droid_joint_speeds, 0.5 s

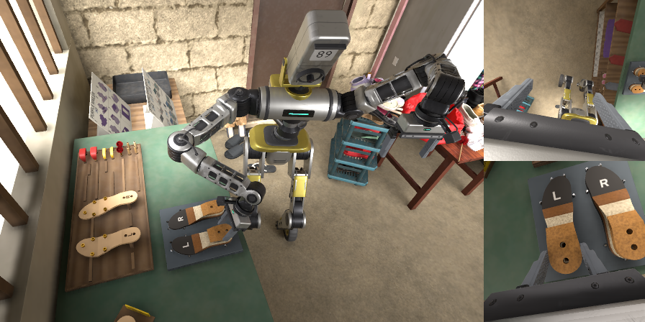R joints 84 45 -99 107 -117 99 139, 441 -271 855, 12 -45 -88, -97 -26 0, 57. L joints 155 33 -131 80 139 -103 33, 412 231 1230, 0 0 -100, 0 -100 0, 110. Torso joints 376. Base. Camera 983 -289 1787, -69 7 -72, 4 100 6

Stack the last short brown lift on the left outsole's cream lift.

[-0.05, -0.03, -0.03, -0.03, -0.05, -0.03, 0.04, 0.54, 0.00, 0.00, 0.00, 0.00, 0.00, 0.00, 0.00, 0.00, 0.000, 0.000, 0.000, 0.000]
